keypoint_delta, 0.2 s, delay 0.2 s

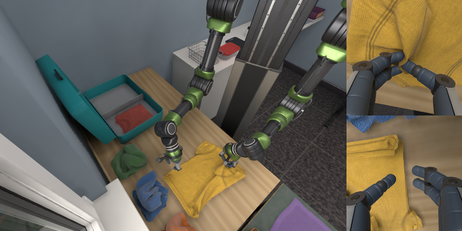R 27 859 393, 0 100 0, -55 0 83, 26, tips 0 -22 146, 12 21 147, -12 21 147. L 319 902 427, 2 100 -2, -75 2 66, 0, tips 0 4 140, 12 -8 144, -12 -8 144. Base. Camera 942, 3 77 64, 100 -3 0

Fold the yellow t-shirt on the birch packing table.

R500500500503500496498500504t500500500i500500500m500500500 L497501505499500500499500500t500479487i500520490m500519490 B500500500
